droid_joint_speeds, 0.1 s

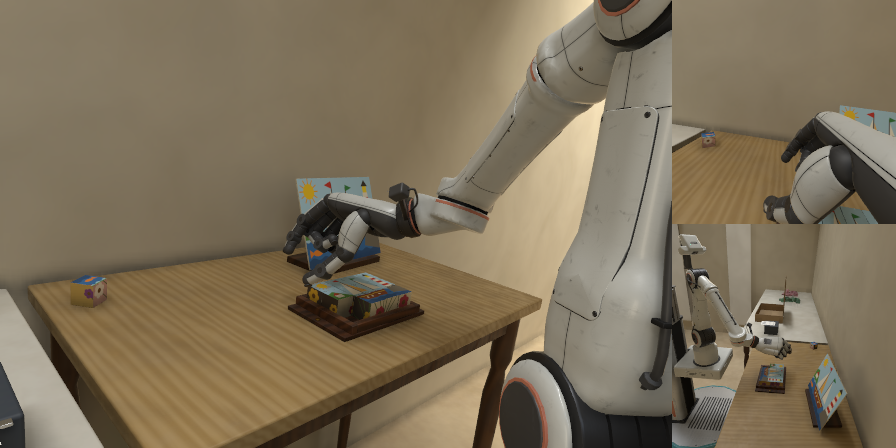R joints 38 -5 134 -73 -57 105, 563 -105 105, 41 46 -79, 91 -17 38, 39, tips 21 25 177, 22 108 178, 9 62 105, -14 57 94, -30 56 85. Torso joints 335. Base. Camera -23 416 349, 69 -70 -21, -69 -71 11

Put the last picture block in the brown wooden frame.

[-0.85, -0.07, 0.04, 0.50, 1.12, -0.19, 0.71, 0.000, 0.000, 0.000, 0.000, 0.000, 0.000, 0.000, 0.000, 0.000, 0.000, 0.000, 0.000, 0.000, 0.000, 0.000, 0.000, 0.000, 0.000, 0.00]
